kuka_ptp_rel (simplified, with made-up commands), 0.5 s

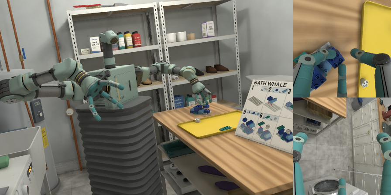R joints 71 117 -46 143 -109 65 -96, 339 -430 307, 78 1 -62, 29 -90 34, 142, tips 0 -82 147, 71 41 147, -71 41 147. L joints 71 93 -80 119 -120 64 2, 424 467 80, 47 -9 -88, 86 -17 47, 33, tips 0 28 147, 20 -12 146, -19 -11 146. Torso joints 365. Base. Camera 943 -1197 501, -50 85 -19, 87 48 -13

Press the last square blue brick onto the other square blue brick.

L: PTP_REL {A1 -0.02, A2 -0.14, A3 0.05, A4 -0.05, A5 -0.15, A6 -0.02, A7 0.08}
L: GRIP(17.3)
